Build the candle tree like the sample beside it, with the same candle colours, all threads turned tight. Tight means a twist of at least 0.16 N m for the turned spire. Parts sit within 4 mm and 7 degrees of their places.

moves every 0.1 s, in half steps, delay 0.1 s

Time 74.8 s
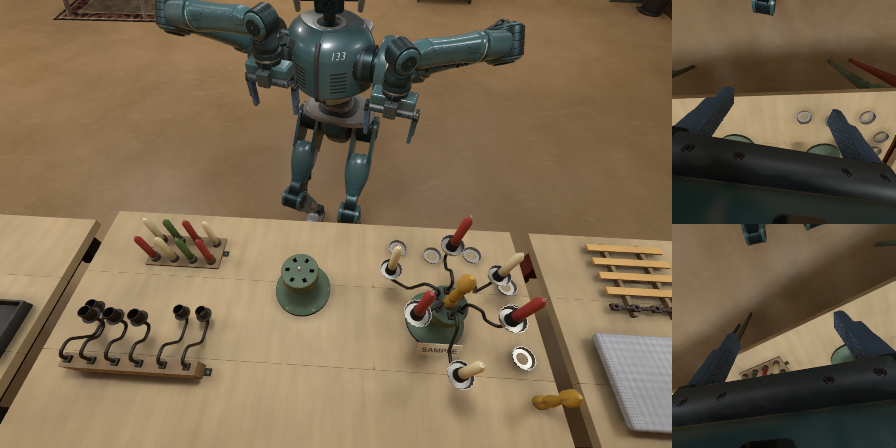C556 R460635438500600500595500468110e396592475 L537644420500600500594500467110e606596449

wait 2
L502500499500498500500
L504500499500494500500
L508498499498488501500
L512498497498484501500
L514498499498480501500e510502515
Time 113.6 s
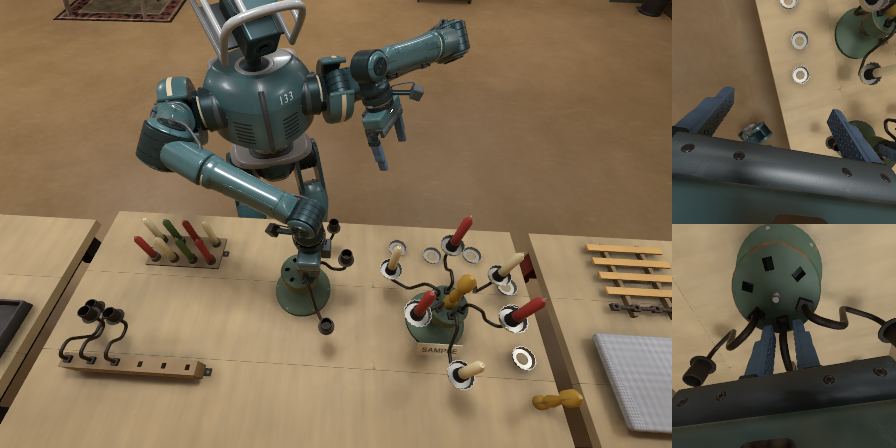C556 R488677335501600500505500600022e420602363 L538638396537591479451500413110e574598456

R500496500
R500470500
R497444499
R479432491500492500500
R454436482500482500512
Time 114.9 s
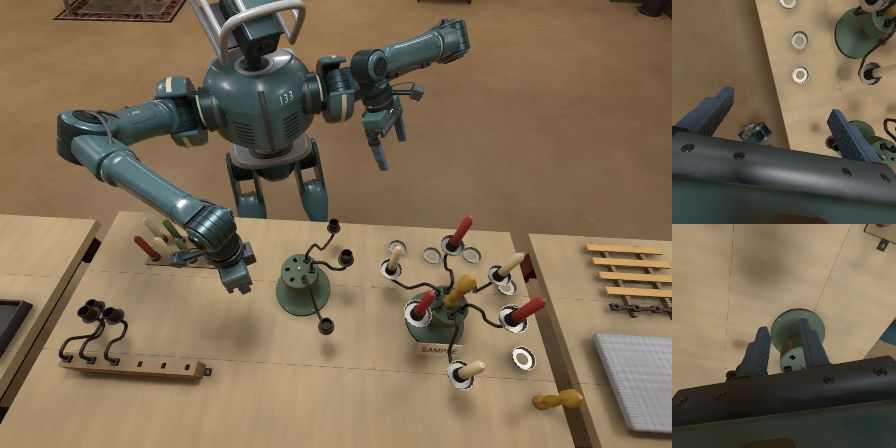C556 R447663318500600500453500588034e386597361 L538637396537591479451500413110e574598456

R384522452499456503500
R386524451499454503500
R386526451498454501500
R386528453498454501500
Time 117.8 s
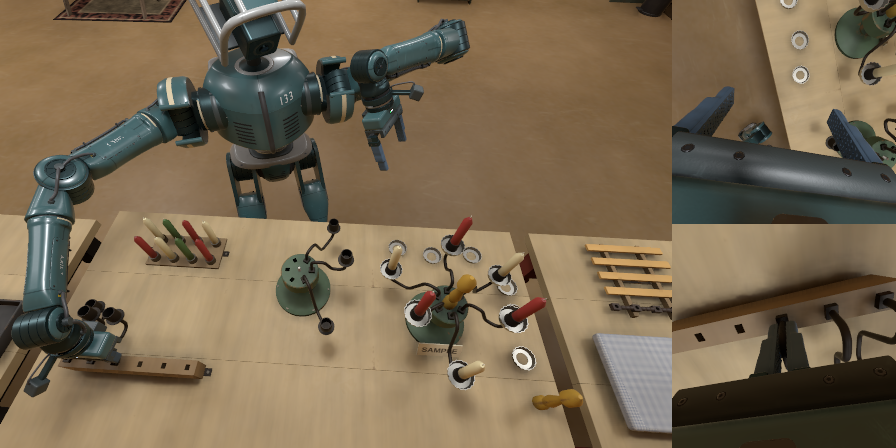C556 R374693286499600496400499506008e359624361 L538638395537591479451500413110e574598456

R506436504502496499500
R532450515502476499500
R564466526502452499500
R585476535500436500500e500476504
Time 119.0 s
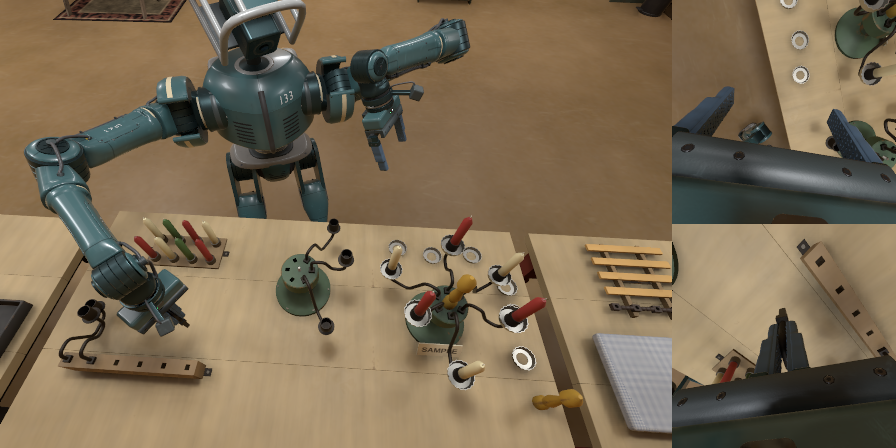C556 R419673305502600499457500410008e367612360 L538638396537591479451500413110e574598456

R594484540501430502500e553484487
R595484539501428502500
R595482539500428500500
R594482540500428500500
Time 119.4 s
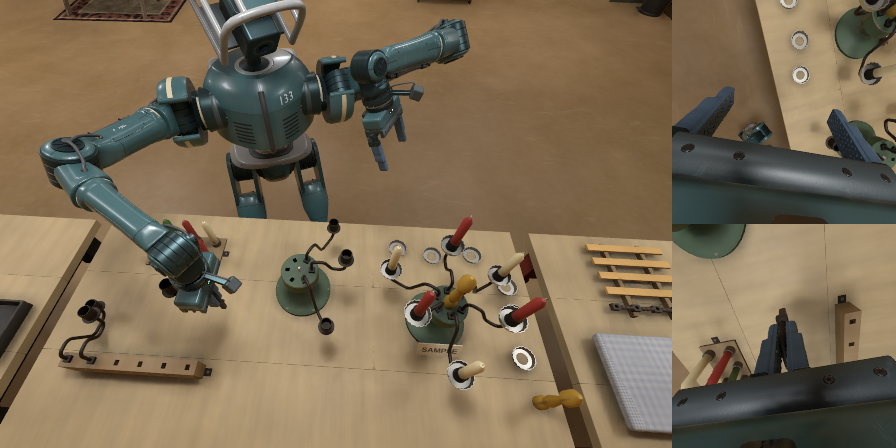C556 R437670313501600500503500400008e376609358 L538638396537591479451500413110e574598456

R594484540500428500500
R593486538500430500500
R590488537501432502500
R578490533498440501500
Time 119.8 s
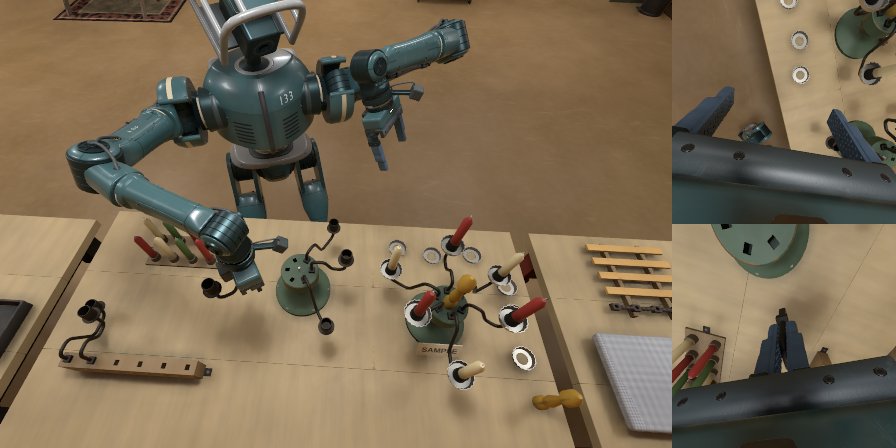C556 R459666323500600501559500419008e394609355 L538638396537591479451500413110e574598456

R567492527498450501500
R546496518500464500500
R529500512500478500500
R513500506
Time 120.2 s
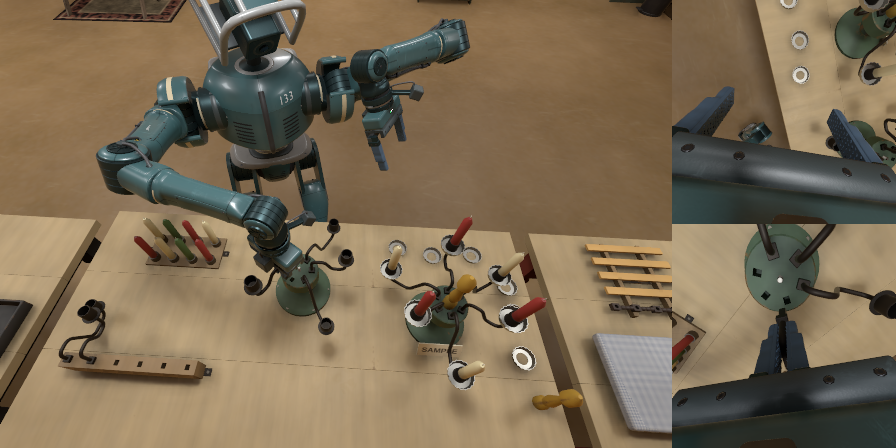C556 R471665327499600500581501441008e402610355 L538638396537591479451500413110e574598456

hold
R500498500500500500500
hold
hold
R501506497498500501500e501496502
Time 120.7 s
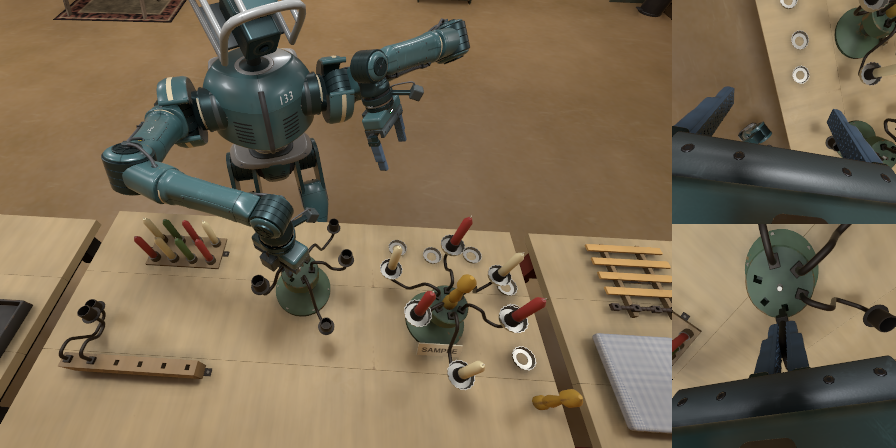C556 R473665328500600500583500445008e403610355 L538638396537591479451500413110e574598456

R501514497e503498501
R501518497
R501520497
R501518497
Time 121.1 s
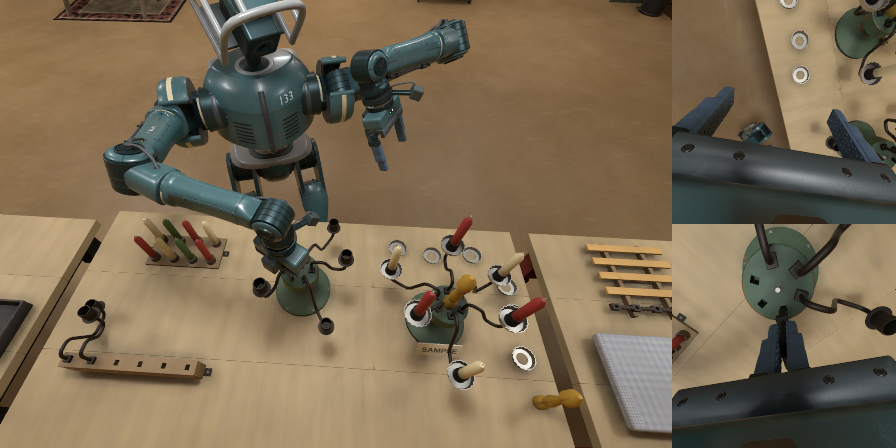C556 R473669328500600500584500445008e404611355 L538638396537591479451500413110e574598456

R500514500
R500510500
hold
hold
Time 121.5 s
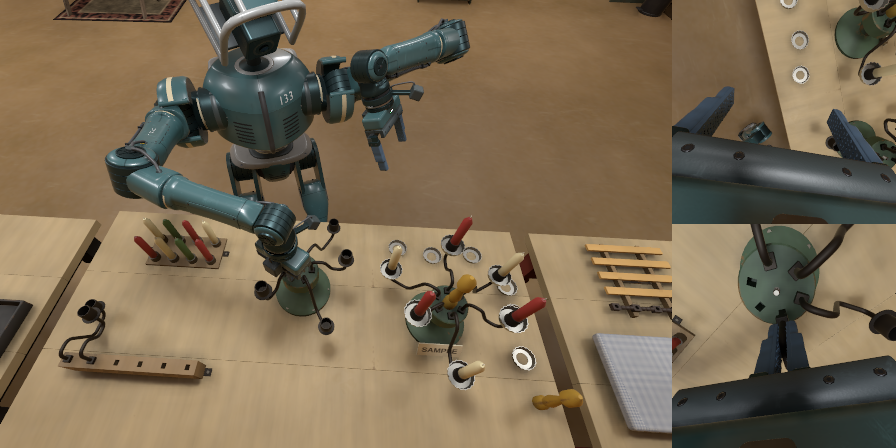C556 R474671328500600500584500445008e404612355 L538638396537591479451500413110e574598456

hold
R500514500
R500528500
R500528500
R499516498
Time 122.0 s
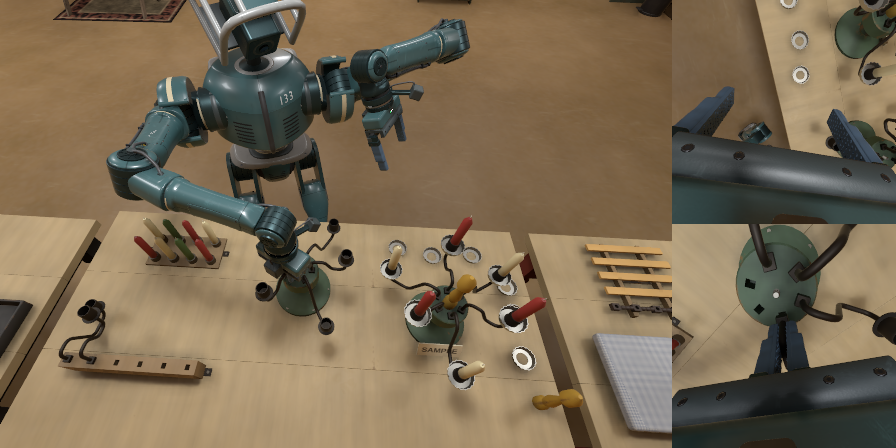C556 R474675328500600500584500445008e404614354 L538638396537591479451500413110e574598456

R499508498
R500504500500500500514
hold
hold
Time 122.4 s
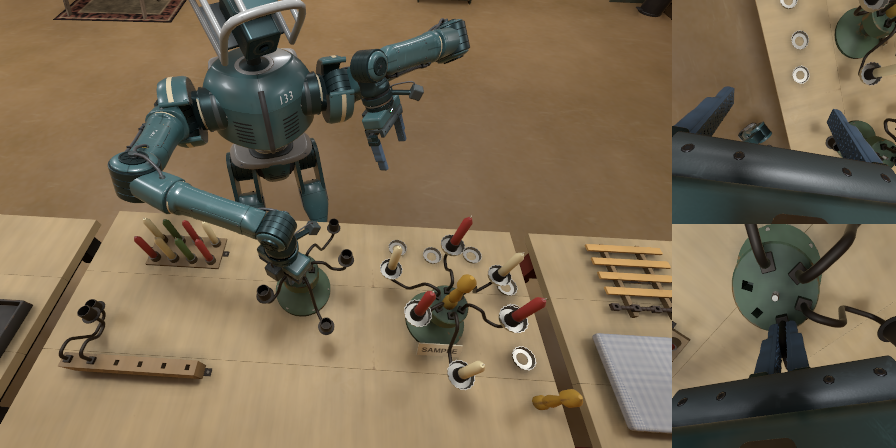C556 R474677328500600500584500445014e404615354 L538638396537591479451500413110e574598456

hold
R500494500
R500470500
R498442501
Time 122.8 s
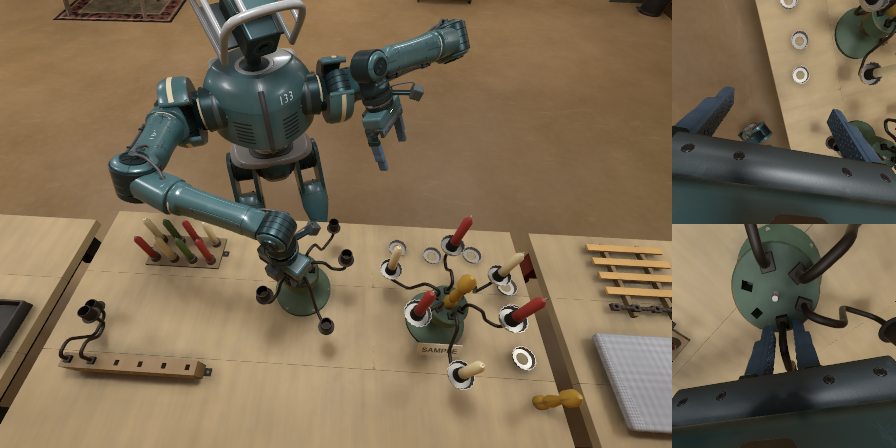C556 R474677328500600500584500445022e404615354 L538638396537591479451500413110e574598456

R493422499500504500500
R483416494500512500512
R455416485500530500500
R428420475502546499500
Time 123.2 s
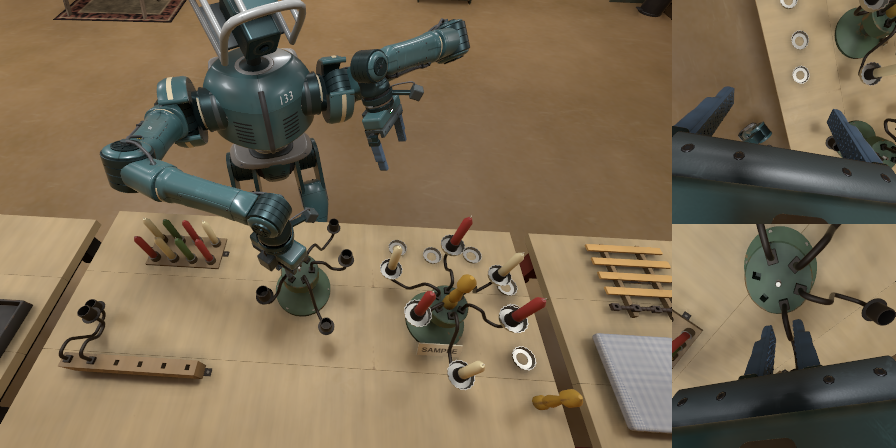C556 R472662327500600500581500442026e403608356 L538638396537591479451500413110e574598456

R408442468502560499500e432466512
R395468464502568499500
R393492463500572500500
R390504462500572500500
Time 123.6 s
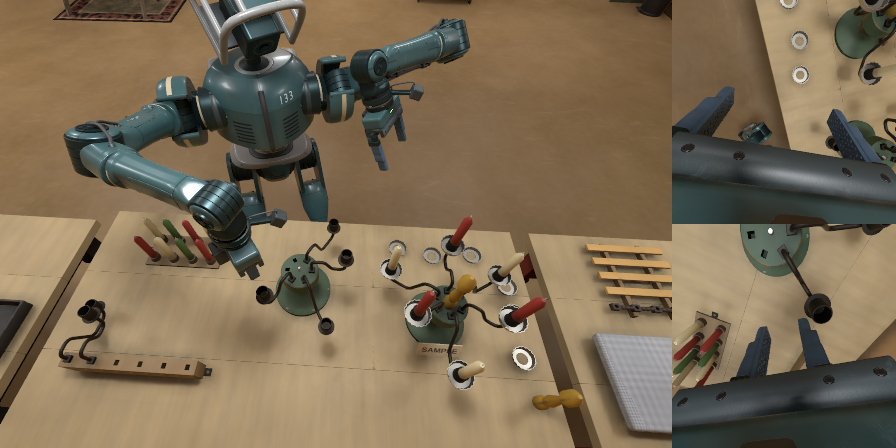C556 R453649321501600500551500414034e389601358 L538637396537591479451500413110e574598456

R390514462500572500500
R389520460500572500500
R391528459500572500500
R392532461500572500500e443510519
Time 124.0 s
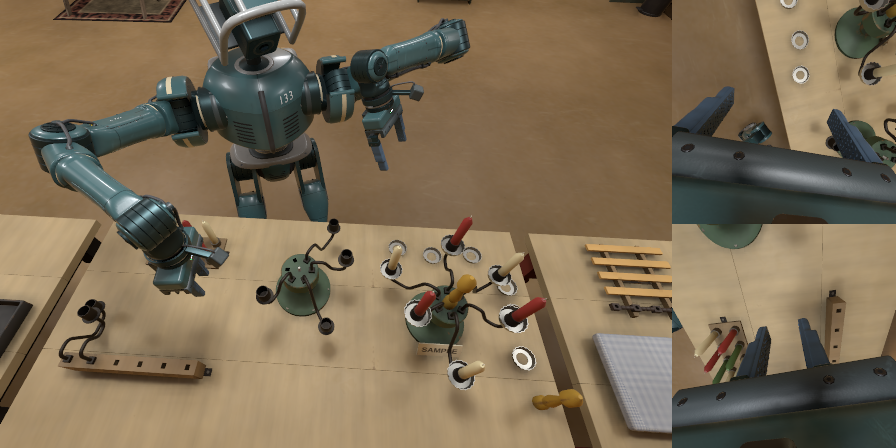C556 R427652311501600500492500400034e369604362 L538638396537591479451500413110e574598456

R390536462500572500500
R393538463499570498500
R392542461500570500500
R392546461500572500500
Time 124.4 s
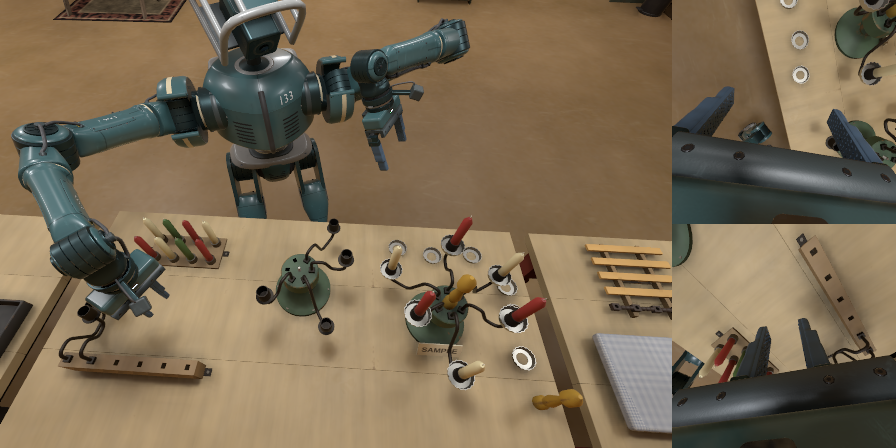C556 R403660303502600499442500419034e358609365 L538638396537591479451500413110e574598456

R392548461500572500500
R392550461498570501500
R393552463498570501500
R398552465498566501500
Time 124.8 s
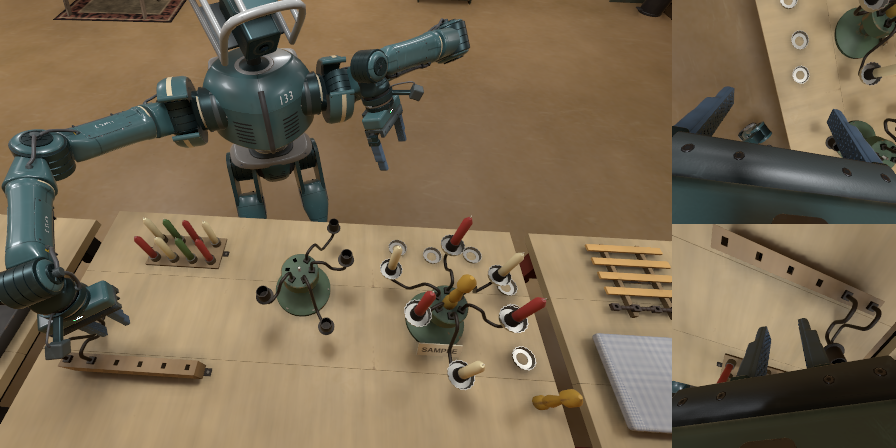C556 R383669296502600498411501454034e353613366 L538638396537591479451500413110e574598456

R409548467498558501500e501522493
R427540473498548501500
R450530481498534501500
R470522488498520501500
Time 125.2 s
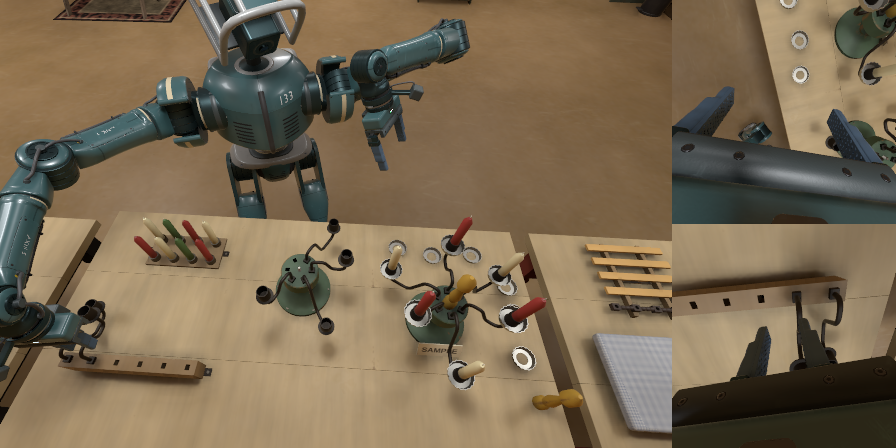C556 R362680289500600497400500500034e353620365 L538638396537591479451500413110e574598456

R487510494500508500500
R497502499500502500500
hold
hold
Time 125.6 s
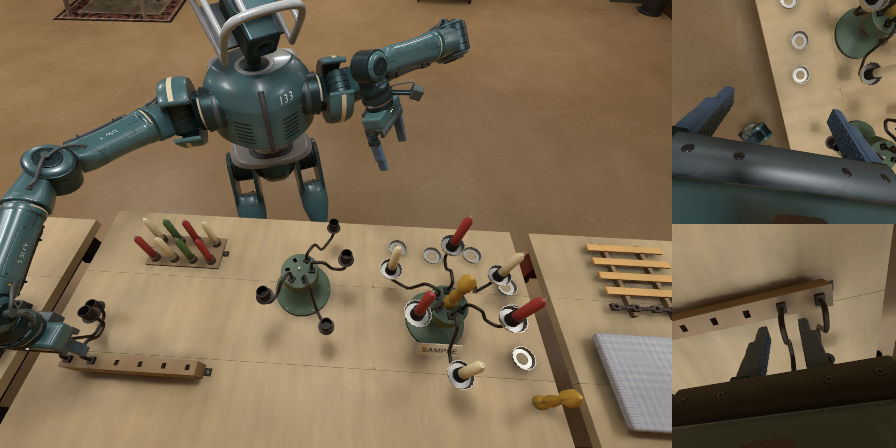C556 R359682288500600496400500506034e354621364 L538638396537591479451500413110e574598456

R501520497
R501542497
R501552497
R501546497500500500466
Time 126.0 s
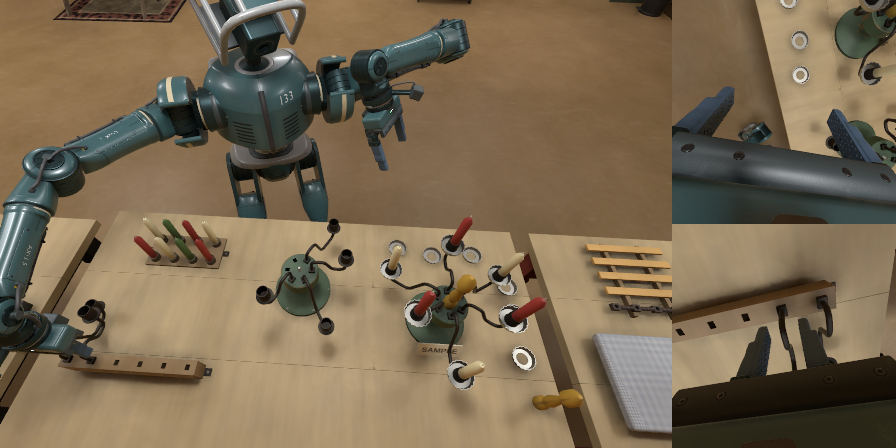C556 R359687287500600496400500506034e354623364 L538638396537591479451500413110e574598456

R502532499
R500520500
R500508500
hold
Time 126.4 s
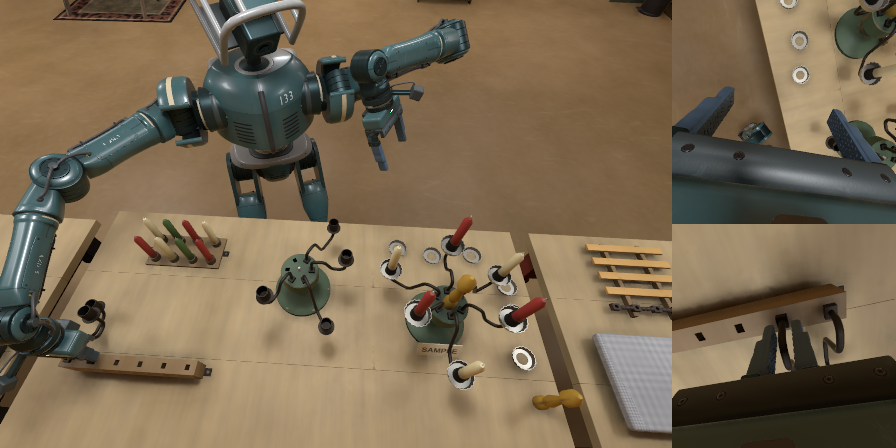C556 R359694287500600496400500506010e354626363 L538638396537591479451500413110e574598456

hold
hold
hold
R500484500
R501466502
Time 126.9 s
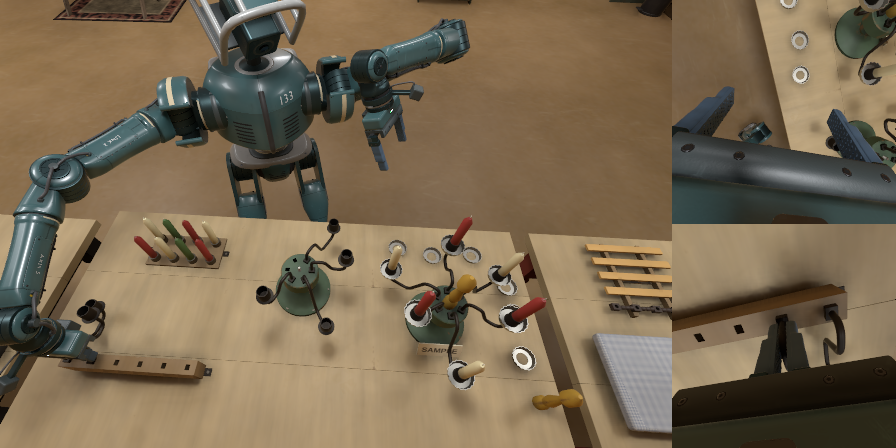C556 R360694287500600496400500506008e354626363 L538638396537591479451500413110e574598456

R501446502
R507436506
R541446522500494500500
R581464541502488499500
